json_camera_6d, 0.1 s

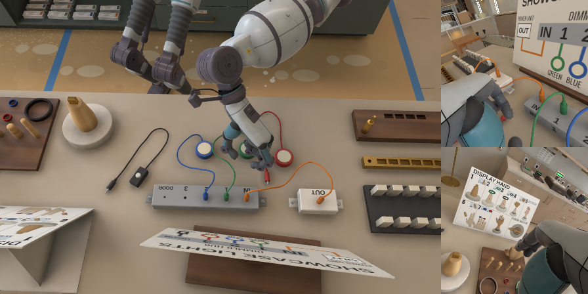R -458 -311 738, 0 48 88, -42 80 -44, 119, tips 21 -14 152, 30 130 154, 6 130 155. L 59 38 863, -13 71 69, -87 -41 26, 20, tips 24 -30 133, 25 -86 135, 9 -54 92. Camera 820, 0 -48 -88
{"right": {"position": [-0.458, -0.311, 0.738], "rotation": [0.908, 0.367, -0.201, -0.418, 0.797, -0.436], "gripper": 0.119, "thumb": [0.021, -0.014, 0.152], "index": [0.030, 0.130, 0.154], "middle": [0.006, 0.130, 0.155]}, "left": {"position": [0.059, 0.038, 0.863], "rotation": [-0.473, 0.569, -0.673, -0.872, -0.414, 0.263], "gripper": 0.020, "thumb": [0.024, -0.030, 0.133], "index": [0.025, -0.086, 0.135], "middle": [0.009, -0.054, 0.092]}}

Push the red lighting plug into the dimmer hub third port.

{"right": {"position": [-0.458, -0.311, 0.738], "rotation": [0.909, 0.367, -0.200, -0.418, 0.797, -0.435], "gripper": 0.119, "thumb": [0.021, -0.014, 0.152], "index": [0.030, 0.130, 0.154], "middle": [0.006, 0.130, 0.155]}, "left": {"position": [0.086, 0.050, 0.872], "rotation": [-0.350, 0.594, -0.725, -0.929, -0.322, 0.185], "gripper": 0.020, "thumb": [0.024, -0.030, 0.134], "index": [0.025, -0.086, 0.135], "middle": [0.009, -0.055, 0.092]}}
